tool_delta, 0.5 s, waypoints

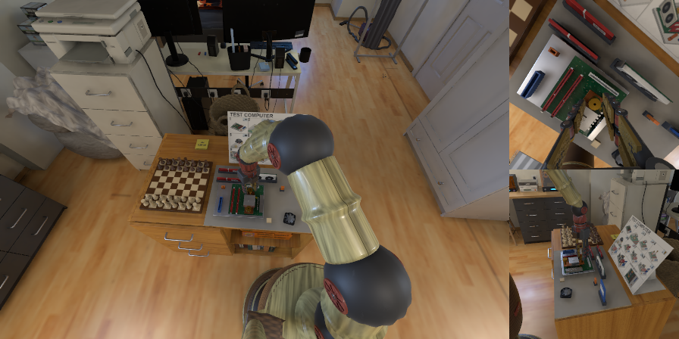R -22 867 457, 1 100 1, 81 -1 59, 37. Camera 964, 0 84 55, 100 0 0

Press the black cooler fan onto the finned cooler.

R435526489501500482534
